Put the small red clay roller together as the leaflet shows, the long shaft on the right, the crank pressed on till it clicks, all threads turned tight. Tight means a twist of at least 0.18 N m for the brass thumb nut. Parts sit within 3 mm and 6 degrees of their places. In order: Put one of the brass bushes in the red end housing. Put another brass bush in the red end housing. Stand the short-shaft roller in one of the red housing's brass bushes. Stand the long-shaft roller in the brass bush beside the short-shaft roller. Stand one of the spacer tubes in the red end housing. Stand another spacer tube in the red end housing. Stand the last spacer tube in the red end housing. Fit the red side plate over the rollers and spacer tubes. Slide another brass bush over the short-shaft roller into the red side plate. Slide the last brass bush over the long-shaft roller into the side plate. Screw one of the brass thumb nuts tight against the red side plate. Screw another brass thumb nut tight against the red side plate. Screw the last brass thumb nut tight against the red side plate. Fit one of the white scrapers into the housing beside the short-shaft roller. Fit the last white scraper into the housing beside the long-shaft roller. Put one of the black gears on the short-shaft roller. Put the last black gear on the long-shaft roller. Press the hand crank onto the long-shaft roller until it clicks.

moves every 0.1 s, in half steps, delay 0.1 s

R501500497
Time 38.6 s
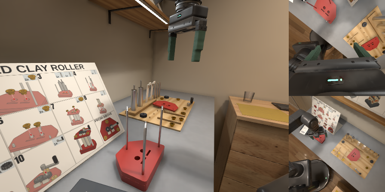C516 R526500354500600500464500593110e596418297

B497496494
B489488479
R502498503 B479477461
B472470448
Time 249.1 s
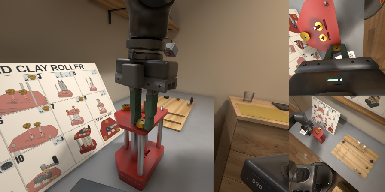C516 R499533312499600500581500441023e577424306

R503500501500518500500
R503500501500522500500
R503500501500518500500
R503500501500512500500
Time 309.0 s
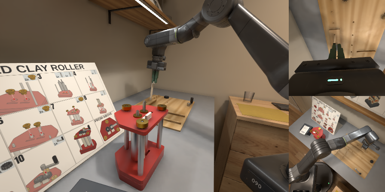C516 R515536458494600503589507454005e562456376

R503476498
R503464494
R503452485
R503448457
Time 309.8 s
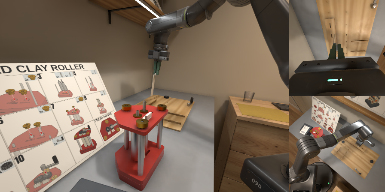C516 R516521440494600503589506454005e567443364

R495468367499502498500
R493464368
R493462368498500497500
R493460368
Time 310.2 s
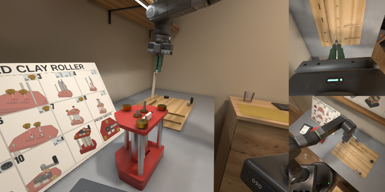C516 R515514411495600503588505453005e575430344

R491460369
R491458369497502499500
R491458369
R490458367496500498500
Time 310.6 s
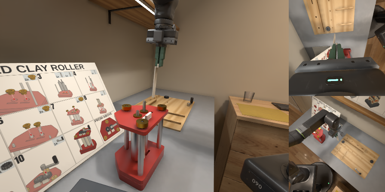C516 R513505383497600502588504453005e584423328

R490458367
R488458368
R489460370499500498500
R489464373
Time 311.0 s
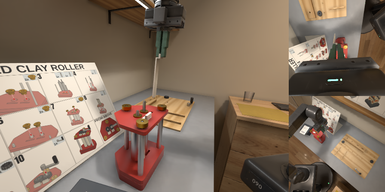C516 R511497355498600502588503453005e593420317

R486470379497502499500
R484484401
R481500428497500499500
R486518455
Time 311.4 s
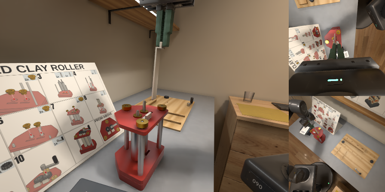C516 R508492332499600501588502452005e598419312

R491528477
R496526493
R499516498
R502508499
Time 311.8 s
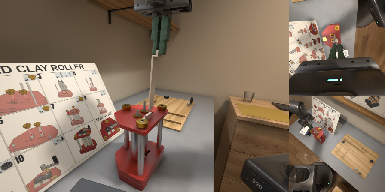C516 R506497328499600501588501452005e596419312

R502502499
hold
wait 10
R499500503
R498502504499500498500
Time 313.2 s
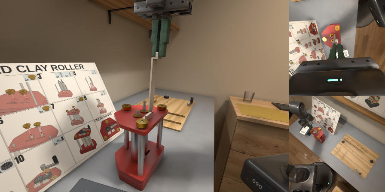C516 R506498328499600500588501452005e596419312

R498504501
R500506500
R502506499
R503506501
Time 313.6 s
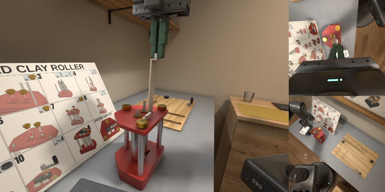C516 R506499328500600500588500453005e594419312

R502508499
R502508499
hold
hold
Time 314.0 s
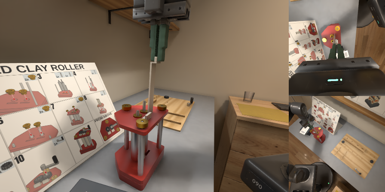C516 R506501328500600500588500452005e594419312

hold
R502512499
R503528501
R501546502
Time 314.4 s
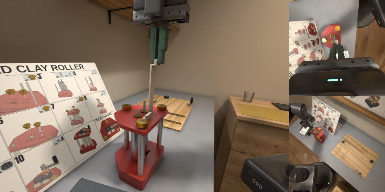C516 R506503328500600500588500452005e594420312

R500558500
R502566499
R502566499
R500566500
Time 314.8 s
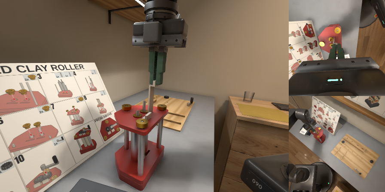C516 R506516328500600500588500452005e590420312

R501562502
R503550501
R502536499
R502522499
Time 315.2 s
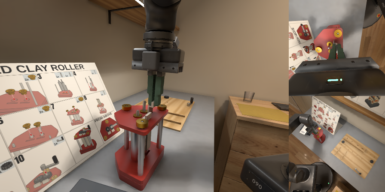C516 R506528328500600500588500452005e584422312

R502512499
R502508499
R502508499
hold
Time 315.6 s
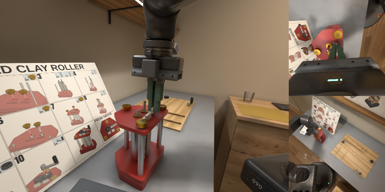C516 R506531328500600500588500452005e582422312

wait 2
R501502502
R501504502500500500510
R502504499500500500508
hold
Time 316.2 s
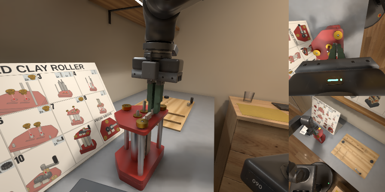C516 R506532328500600500588500452005e581423312

hold
hold
hold
hold
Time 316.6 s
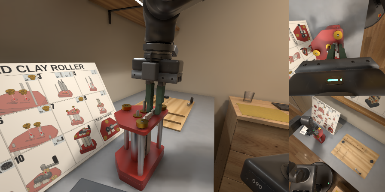C516 R506532328500600500588500453013e581423312

hold
R503488501
R504478502
R508470509500496500500
R513470523500492500500
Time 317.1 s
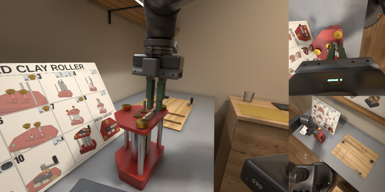C516 R506530329500600500588500453013e583422312

R517480546500484500500
R517494569500474500500
R505512592500464500500
R495526607500458500534
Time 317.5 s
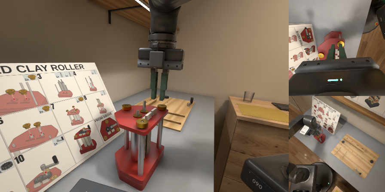C516 R509527340500600500594500467013e585422314

R488538615502454499500
R485544617503452501500
R484548616501452502500
R483550614500452500500
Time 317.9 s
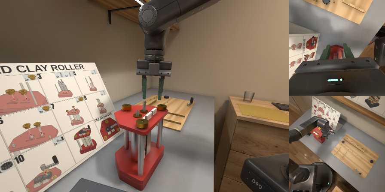C516 R506535365500600500600500500047e575426324

R482552612502452499500
R483552611503452501500
R485554606503456501500
R485558594503460501500
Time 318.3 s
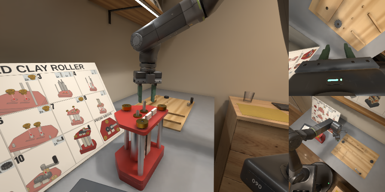C516 R502546389500600499594500535047e562435338

R490558566501472502500
R494550538501484502500
R497536515503492501500
R499522503
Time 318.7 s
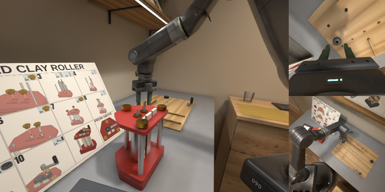C516 R499558402500600500586500552047e554444349

hold
R502500499500500500500
R502498499
hold
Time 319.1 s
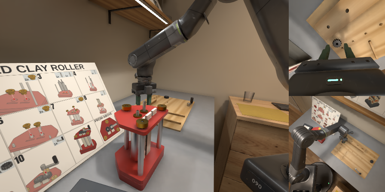C516 R499560402500600500585500552047e552446350

hold
hold
hold
R502496496
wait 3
R502506499
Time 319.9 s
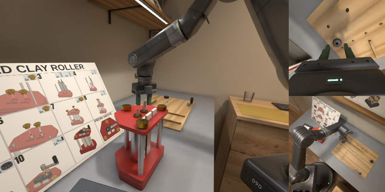C516 R499560402500600500585500552047e552445350

R503514498
R503522498
R503526498
R503524498
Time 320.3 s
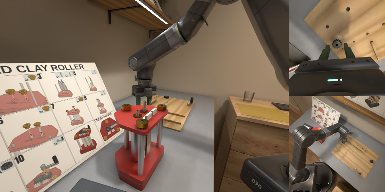C516 R500564402500600500585500552047e551447351

R502516499500498500460
R502506499500498500460
R502502499501500502460
R503500498501500502460
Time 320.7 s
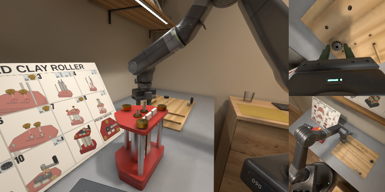C516 R500567402500600500585500553034e550448352

R503500498500500500490
R502500499500500500490
R502500499500500500490
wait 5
R502488499
R502474496
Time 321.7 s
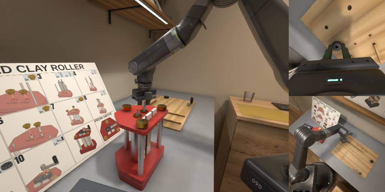C516 R500567402500600500585500553030e550448352

R501452486500496500500
R500434468500488500500
R497426439500476500500
R497424414500466500500
